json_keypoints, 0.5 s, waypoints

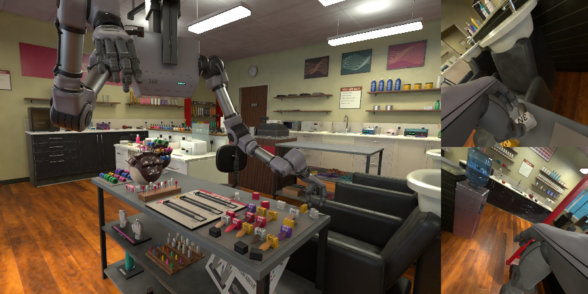R 541 -209 504, 6 12 -99, 100 3 7, 96, tips 15 -12 123, 26 105 124, 5 106 125, -16 106 122, -40 102 103. L 419 551 64, 0 0 -100, -26 -96 0, 33, tips 15 -23 125, 23 -71 125, 5 -71 125, -11 -40 66, -27 -38 60. Base. Camera 1115 -271 431, -88 45 -13, 45 89 1
{"right": {"points": [533.4, -223.3, 622.6, 483.2, -210.5, 499.8, 598.9, -207.4, 507.7], "thumb": [15.0, -12.0, 123.1], "index": [25.9, 105.4, 124.4], "middle": [5.0, 106.3, 125.3], "ring": [-16.1, 106.2, 121.7], "little": [-39.7, 102.0, 103.2]}, "left": {"points": [419.1, 551.6, 184.4, 411.9, 525.8, 64.5, 425.8, 576.6, 64.3], "thumb": [15.3, -23.2, 124.9], "index": [22.6, -70.8, 125.2], "middle": [5.0, -70.9, 124.8], "ring": [-11.3, -40.1, 66.1], "little": [-27.0, -37.6, 59.9]}, "base": [0.0, 0.0, 0.000]}

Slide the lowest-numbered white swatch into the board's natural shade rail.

{"right": {"points": [533.4, -223.4, 622.7, 483.2, -210.4, 499.9, 598.9, -207.3, 507.7]}, "left": {"points": [418.6, 551.7, 169.6, 411.9, 526.6, 49.6, 425.5, 576.5, 49.6], "thumb": [15.3, -25.2, 124.4], "index": [22.5, -70.8, 125.2], "middle": [5.0, -70.2, 125.3], "ring": [-11.2, -40.2, 66.2], "little": [-27.1, -37.6, 60.0]}, "base": [-0.2, 0.1, 0.000]}
